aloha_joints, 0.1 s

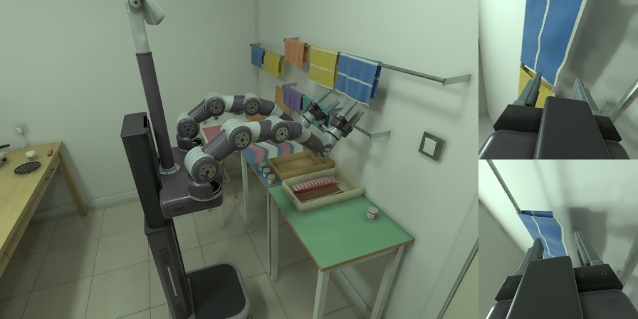R joints -9 60 25 44 0 -80 90, 753 -78 486, 75 12 65, 64 10 -76, 65. L joints -8 57 27 47 0 -81 -90, 749 98 482, 76 -10 64, 63 -9 -77, 65. Torso joints 785. Base. Camera -16 -1033 927, 21 84 -50, 96 -28 -6
[-0.134, 0.996, 0.478, 0.822, 0.005, -1.422, -1.565, 0.69, -0.160, 1.039, 0.445, 0.772, 0.000, -1.395, 1.572, 0.69, 0.785, 0.000, 0.000, 0.000]

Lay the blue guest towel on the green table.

[-0.131, 1.016, 0.439, 0.788, 0.003, -1.366, -1.563, 0.69, -0.158, 1.091, 0.382, 0.711, 0.001, -1.321, 1.571, 0.69, 0.785, 0.000, 0.000, -0.001]
